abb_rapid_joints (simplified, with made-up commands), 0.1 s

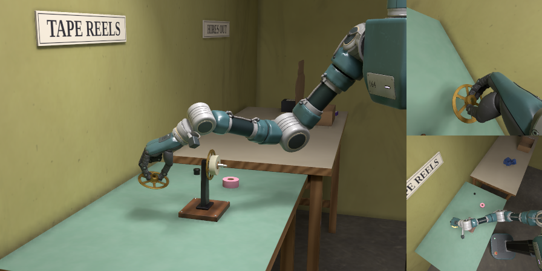R joints 31 18 -23 84 -4 -68 23, 674 -214 125, 14 -27 -95, 98 -8 17, 17, tips 16 30 124, 23 63 125, 6 61 124, -10 41 57, -22 41 52. Torso joints 859. Base. Camera 762 1197 541, -16 -97 -21, -99 16 0
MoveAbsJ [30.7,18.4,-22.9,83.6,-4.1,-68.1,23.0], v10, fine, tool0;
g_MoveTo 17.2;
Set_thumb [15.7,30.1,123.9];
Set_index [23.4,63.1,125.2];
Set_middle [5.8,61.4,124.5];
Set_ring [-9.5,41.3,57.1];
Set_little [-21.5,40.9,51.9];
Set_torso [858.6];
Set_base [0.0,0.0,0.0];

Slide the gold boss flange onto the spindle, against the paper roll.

MoveAbsJ [27.4,17.9,-28.4,93.7,-11.6,-72.1,21.9], v500, fine, tool0;
g_MoveTo 2.6;
Set_thumb [17.2,46.8,119.0];
Set_index [22.0,52.9,122.3];
Set_middle [5.8,53.8,121.8];
Set_ring [-10.1,41.8,56.7];
Set_little [-21.2,40.9,51.7];
